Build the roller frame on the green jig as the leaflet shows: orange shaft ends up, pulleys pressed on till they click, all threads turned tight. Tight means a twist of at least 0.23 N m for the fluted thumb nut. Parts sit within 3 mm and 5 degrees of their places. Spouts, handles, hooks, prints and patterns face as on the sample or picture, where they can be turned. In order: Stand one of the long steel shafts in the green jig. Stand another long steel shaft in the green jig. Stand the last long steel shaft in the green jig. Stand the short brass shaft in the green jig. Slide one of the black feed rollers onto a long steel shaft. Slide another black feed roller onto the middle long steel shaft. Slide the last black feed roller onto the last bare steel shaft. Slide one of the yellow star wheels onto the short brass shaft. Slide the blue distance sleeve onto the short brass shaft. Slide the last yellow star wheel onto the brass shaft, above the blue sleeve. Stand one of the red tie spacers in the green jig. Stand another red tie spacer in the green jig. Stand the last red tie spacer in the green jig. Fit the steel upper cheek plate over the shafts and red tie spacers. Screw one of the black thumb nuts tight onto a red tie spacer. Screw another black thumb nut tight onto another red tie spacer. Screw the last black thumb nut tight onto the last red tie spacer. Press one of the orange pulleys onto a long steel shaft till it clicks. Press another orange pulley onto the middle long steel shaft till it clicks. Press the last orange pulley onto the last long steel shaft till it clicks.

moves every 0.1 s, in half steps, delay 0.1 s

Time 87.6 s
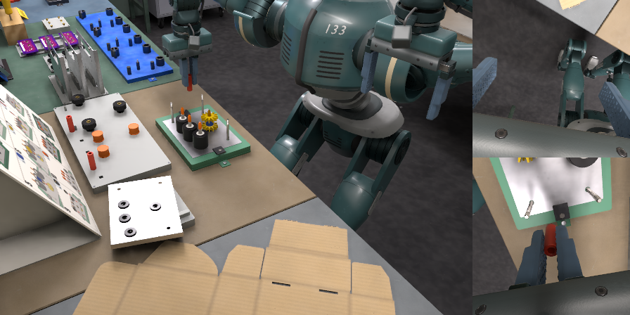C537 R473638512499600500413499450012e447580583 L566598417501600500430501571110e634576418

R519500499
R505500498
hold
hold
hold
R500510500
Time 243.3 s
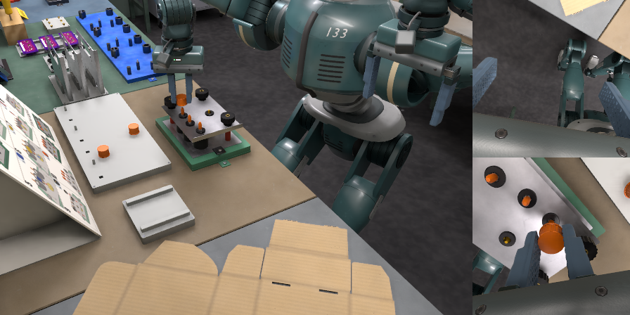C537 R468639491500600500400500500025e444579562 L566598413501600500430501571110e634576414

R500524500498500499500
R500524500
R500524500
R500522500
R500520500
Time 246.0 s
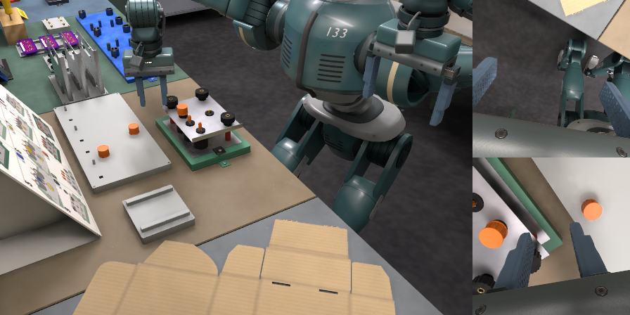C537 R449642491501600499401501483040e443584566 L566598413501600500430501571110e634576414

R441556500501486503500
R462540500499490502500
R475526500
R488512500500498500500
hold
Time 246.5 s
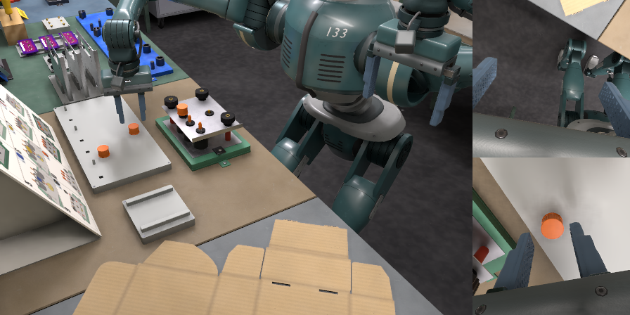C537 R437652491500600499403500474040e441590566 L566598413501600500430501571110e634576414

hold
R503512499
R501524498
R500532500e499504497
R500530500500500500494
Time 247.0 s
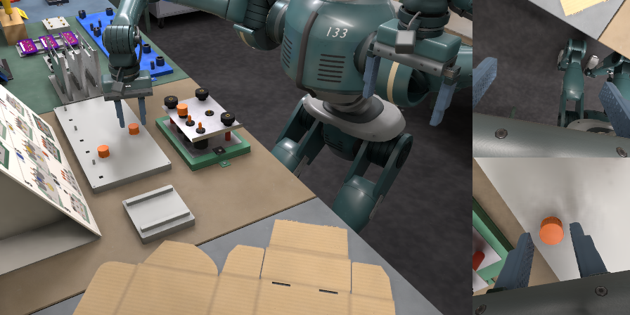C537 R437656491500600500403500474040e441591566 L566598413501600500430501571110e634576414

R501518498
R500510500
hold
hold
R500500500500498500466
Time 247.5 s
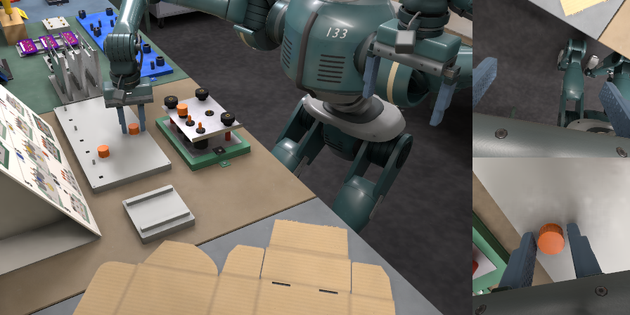C537 R437659491500600500403500474034e441592565 L566598413501600500430501571110e633577414

hold
hold
hold
R500498500
R500488500
R503472499
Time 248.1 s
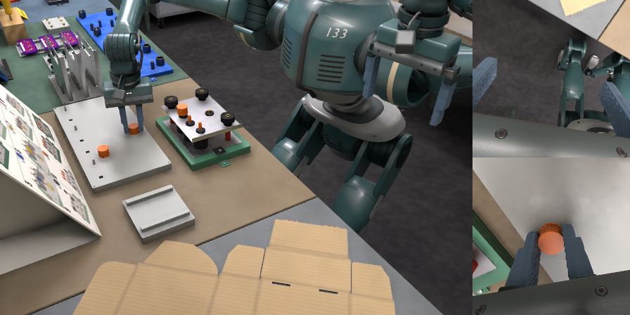C537 R437659491501600500404500473025e441592565 L566598413501600500430501571110e633577414

R515450497
R532436492
R558434486
R582440479500502500500
R598448476e509460471
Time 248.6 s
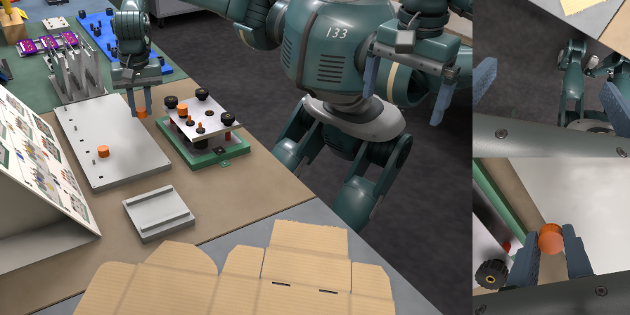C537 R446645489500600500404500473025e442587565 L566598413501600500430501571110e633577414

R599456477e511458463
R594472478e510466460
R584490480e509476459
R561502485
R537506491
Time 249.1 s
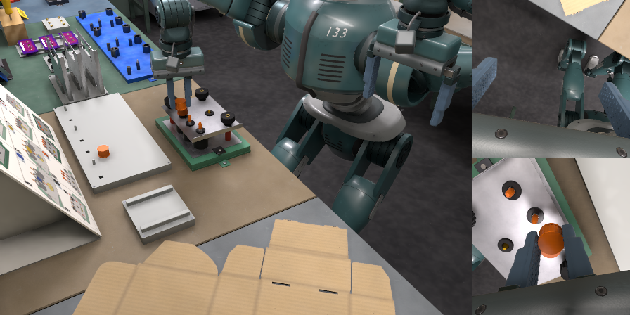C537 R470637483500600500403500474025e444578555 L566598413501600500430501571110e634576414

R518504496
hold
hold
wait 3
R498500499
hold
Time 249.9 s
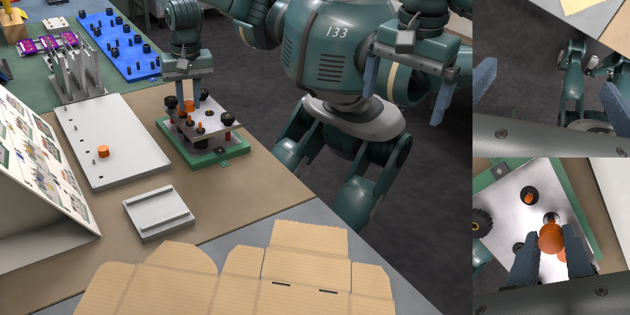C537 R474638482500600500403500474025e445577552 L566598413501600500430501571110e634576414

hold
hold
R500510500
R500518500
R500522500
R500522500
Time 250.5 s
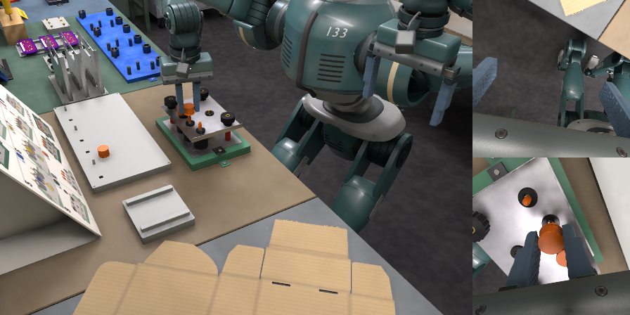C537 R473640482500600500403500474025e444578552 L566598413501600500430501571110e634576414

R500524500
R500526500
R500524500
R500520500
R500526500
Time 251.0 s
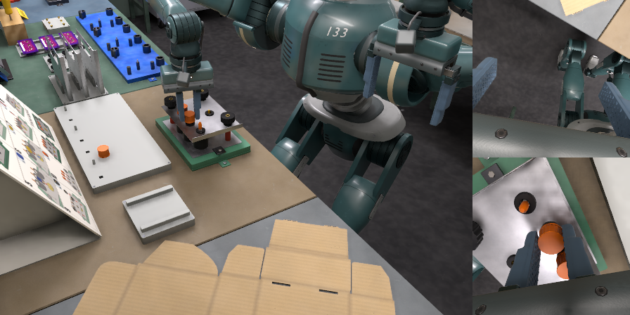C537 R473645482500600499403500474025e443580551 L567598413500600500430501571110e634576414

R499530502
R497530501
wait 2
R497522501
R497516501
R497508501
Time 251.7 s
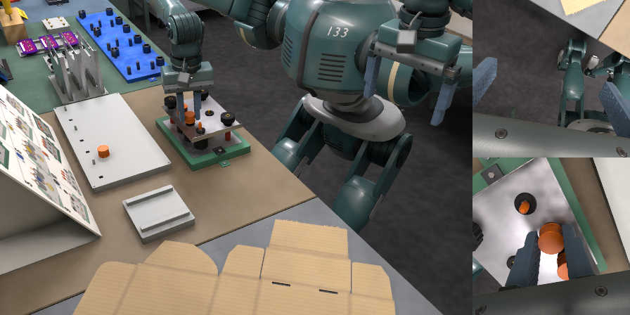C537 R474645482500600499404500474025e443581551 L567598413500600500430501571110e634576414

R500502500500500500512
hold
hold
R500498500
R500496500
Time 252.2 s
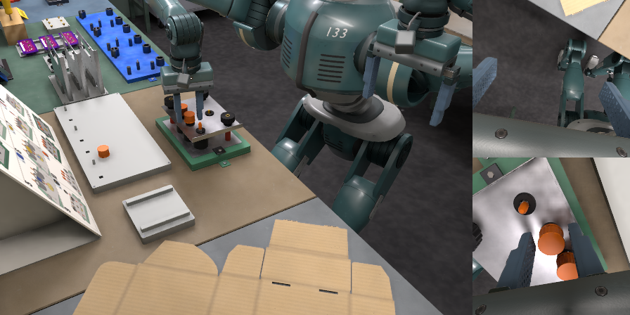C537 R473646482500600500404500474037e443581551 L566598413501600500430501571110e634576414

R498488499
R496476500
R476466494500498500500
R453464486500496500500e504490505
R425484475500494500500e500502500
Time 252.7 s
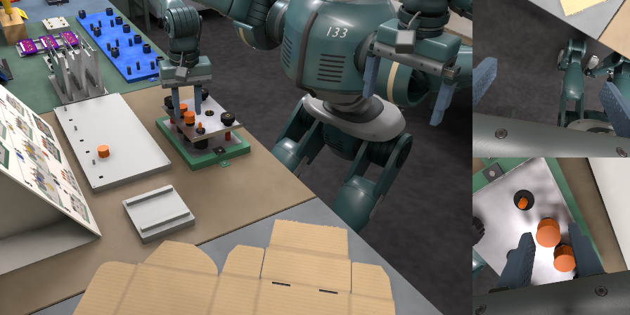C537 R472641482500600500404500473037e444580552 L566598413501600500430501571110e634576414

R404510471500492500503e495516493
R398530469500490500500
R398536469500488500500
R400540470499488502500
R400540470499488502500
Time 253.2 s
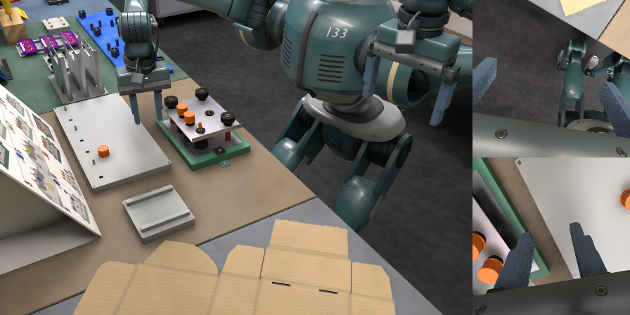C537 R448643474501600500406501466040e442584549 L566598413501600500430501571110e634576414

R408536473499490502500
R420532475499492502500
R443522480499494502500
R466514488
R485506494
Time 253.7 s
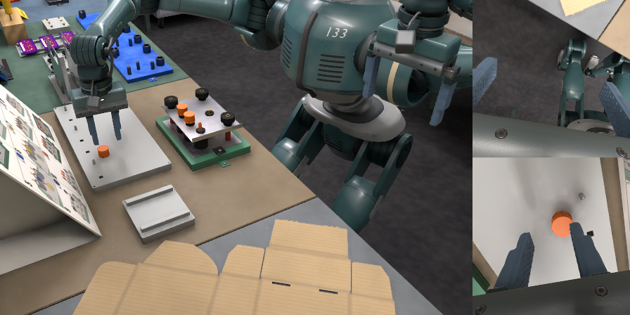C537 R426652467501600499409500458040e442591541 L566598413501600500430501571110e634576414

hold
R498500499
hold
R500502500
R500512500
R500524500500498500500
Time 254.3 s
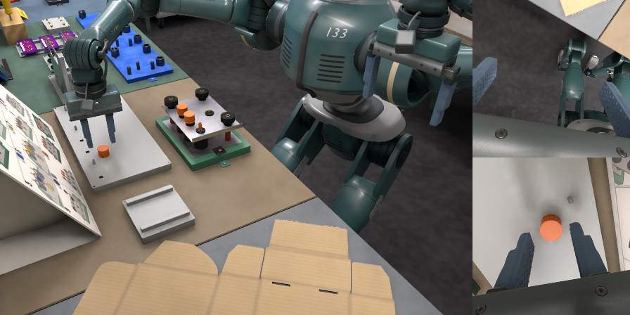C537 R424653467500600499409500458040e442592540 L566598413501600500430501571110e634576414

R500530500
R500530500500500500495
R500520500
R500510500
hold
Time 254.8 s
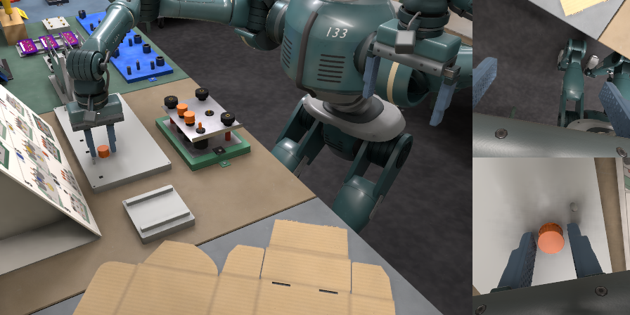C537 R424659467500600499410500457035e441595540 L566598413501600500430501571110e634576414

hold
R500500500500500500465
hold
hold
hold
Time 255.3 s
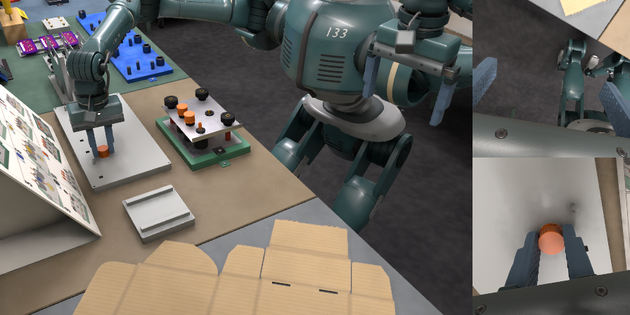C537 R424659467500600499410500457025e441595540 L566598413501600500430501571110e634576414

hold
R500490500e502488496
R502476501
R512456502
R528444504
R557448508
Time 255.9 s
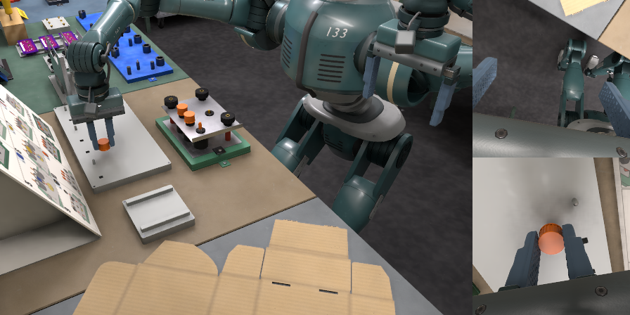C537 R426653467500600499410499457025e442592540 L566598413501600500430501571110e634576414

R585462512
R600470513
R601472512501500498500
R601472512
R602472513e511470501
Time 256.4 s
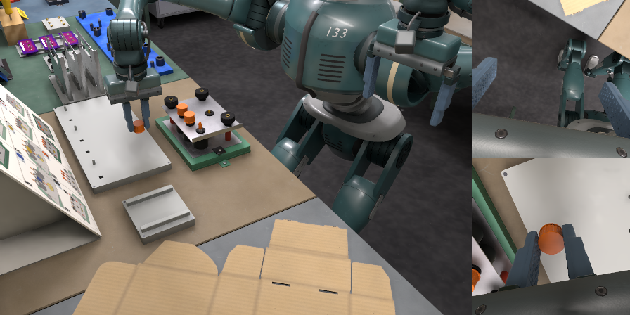C537 R448643470500600499410500457025e443585545 L566598413501600500430501571110e634576414

R602472514e513468498
R600476513e512472491
R590484510e511476488
R578492511
R555500507
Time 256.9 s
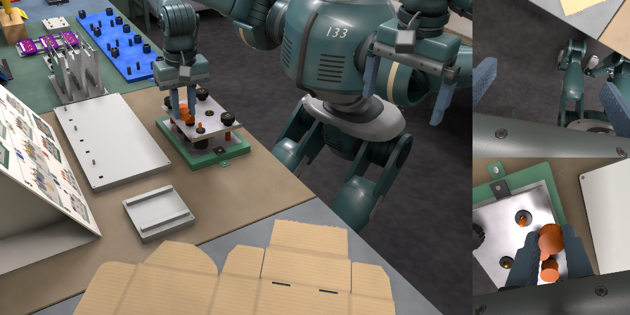C537 R474638474500600500410500457025e446578544 L566598413501600500430501571110e634576414

R532504504
R515504501
hold
hold
hold
R500510500
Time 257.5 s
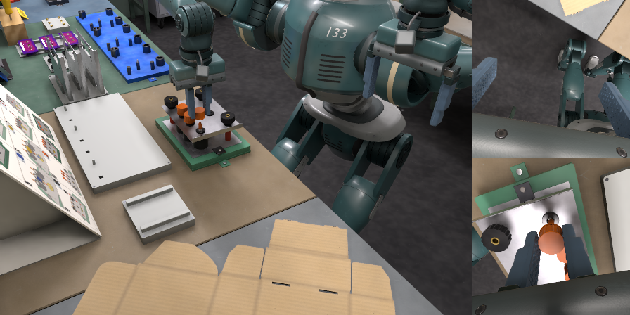C537 R480638475500600500410500457025e447576542 L566598413501600500430501571110e634576414

R501518498
R501522498
R500524500
R500524500
R500524500
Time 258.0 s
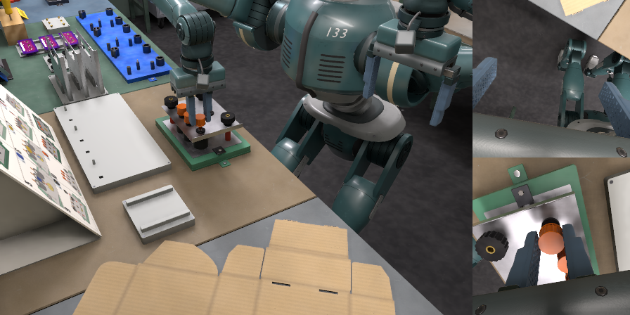C537 R480643475500600500410500457025e446578541 L566598413501600500430501571110e634576414

R500522500
R499520502
R499526502
R499532502
R499532502
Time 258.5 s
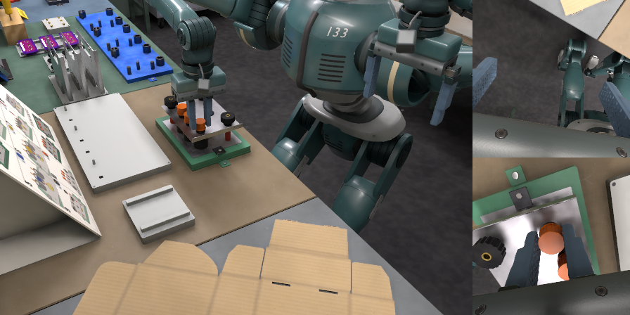C537 R480645474500600499410500457025e445579541 L567598413500600500430501571110e634576414

hold
hold
R499524502
R499518502
R499510502
R499504502501500498512
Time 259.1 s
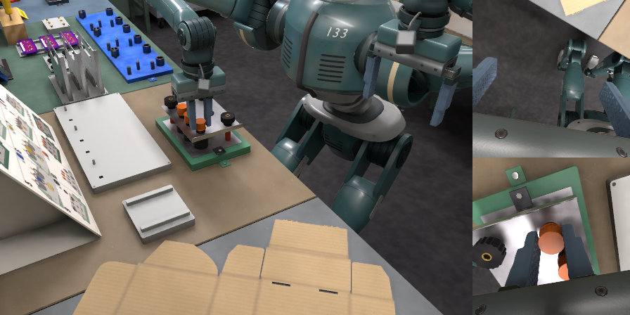C537 R480645474500600499410500457025e446579541 L567598413500600500430501571110e634577414

R500502500
hold
R500498500
R500498500
R500490500
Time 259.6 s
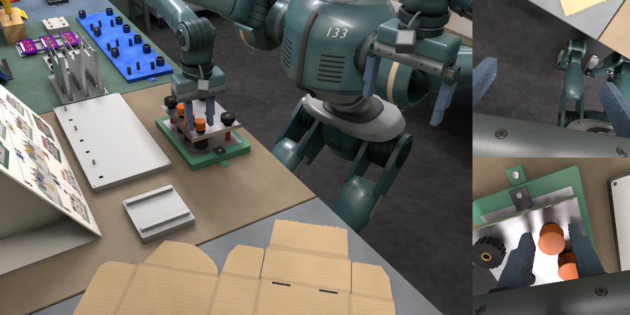C537 R480646475501600500410500457037e445580541 L566598413501600500430501571110e633576414

R497478501
R492462510
R484450521500500500507e503478531
R467452544
R452460563500500500512
